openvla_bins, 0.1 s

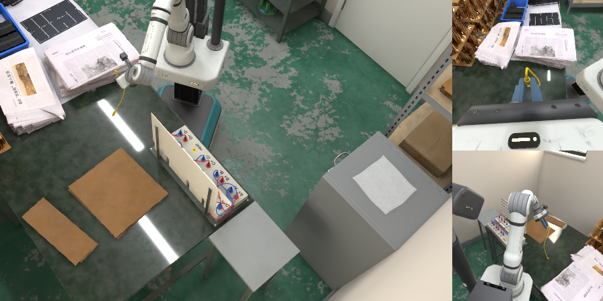R -453 -309 1872, -61 -9 79, 64 -64 43, 11. Base. Camera 1888, 10 -49 -87

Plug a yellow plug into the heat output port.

128 128 128 128 128 128 0 128 128 128
